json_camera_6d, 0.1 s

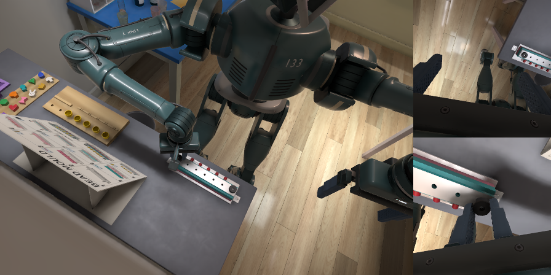R -92 61 765, -13 47 87, -99 3 -17, 23. L 280 126 449, -12 49 86, -93 -36 7, 110. Base. Camera 773, 13 -49 -86
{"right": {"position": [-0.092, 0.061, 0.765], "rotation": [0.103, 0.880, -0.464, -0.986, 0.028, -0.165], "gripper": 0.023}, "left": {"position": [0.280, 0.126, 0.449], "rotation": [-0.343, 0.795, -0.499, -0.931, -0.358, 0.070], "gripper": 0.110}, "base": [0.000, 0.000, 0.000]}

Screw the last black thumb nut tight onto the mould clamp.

{"right": {"position": [-0.089, 0.065, 0.763], "rotation": [-0.361, 0.786, -0.502, -0.924, -0.376, 0.076], "gripper": 0.019}, "left": {"position": [0.281, 0.128, 0.449], "rotation": [-0.343, 0.796, -0.498, -0.931, -0.358, 0.069], "gripper": 0.110}, "base": [0.000, 0.000, 0.000]}
